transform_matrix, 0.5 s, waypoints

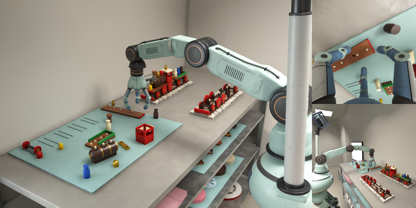R 675 -97 67, 0 0 -100, -56 83 -1, 72, tips 0 -44 146, 38 22 146, -38 22 146. Base. Camera -186 1078 683, 50 -78 -39, -84 -54 1
matrix: -0.825 -0.565 0.004 0.675 -0.565 0.825 -0.004 -0.097 -0.001 -0.006 -1.000 0.067; gripper: 0.072; thumb: 0.000 -0.044 0.146; index: 0.038 0.022 0.146; middle: -0.038 0.022 0.146
base: 0.000 0.000 0.000

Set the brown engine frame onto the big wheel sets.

matrix: -0.816 -0.579 0.001 0.676 -0.579 0.816 -0.002 -0.097 0.001 -0.003 -1.000 0.042; middle: -0.038 0.021 0.146
